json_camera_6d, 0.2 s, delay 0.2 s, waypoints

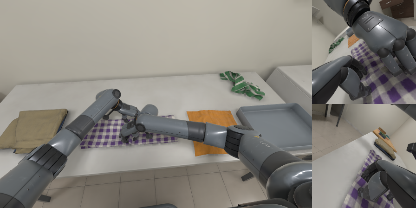R -136 190 728, -1 66 75, -100 6 -7, 25, tips 17 28 123, 25 68 124, 6 71 124, -14 66 121. L -141 104 803, 1 66 75, -100 7 -4, 34, tips 17 -21 123, 26 -72 125, 6 -72 125, -15 -72 121. Base. Head -7 49. Camera 1488, 0 -66 -75
{"right": {"position": [-0.136, 0.190, 0.728], "rotation": [0.086, 0.753, -0.652, -0.996, 0.057, -0.066], "gripper": 0.025, "thumb": [0.017, 0.028, 0.123], "index": [0.025, 0.068, 0.124], "middle": [0.006, 0.071, 0.124], "ring": [-0.014, 0.066, 0.121]}, "left": {"position": [-0.141, 0.104, 0.803], "rotation": [0.080, 0.748, -0.659, -0.997, 0.068, -0.044], "gripper": 0.034, "thumb": [0.017, -0.021, 0.123], "index": [0.026, -0.072, 0.125], "middle": [0.006, -0.072, 0.125], "ring": [-0.015, -0.072, 0.121]}, "base": [0.000, 0.000, 0.000], "head": [-0.119, 0.849]}

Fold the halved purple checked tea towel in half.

{"right": {"position": [-0.134, 0.193, 0.732], "rotation": [0.084, 0.750, -0.656, -0.996, 0.060, -0.058], "gripper": 0.028, "thumb": [0.017, 0.024, 0.124], "index": [0.026, 0.069, 0.125], "middle": [0.006, 0.071, 0.124], "ring": [-0.014, 0.068, 0.121]}, "left": {"position": [-0.143, 0.107, 0.807], "rotation": [0.089, 0.746, -0.660, -0.996, 0.075, -0.050], "gripper": 0.028, "thumb": [0.017, -0.026, 0.123], "index": [0.026, -0.067, 0.124], "middle": [0.006, -0.071, 0.125], "ring": [-0.014, -0.065, 0.121]}, "base": [0.000, 0.000, 0.000], "head": [-0.123, 0.849]}
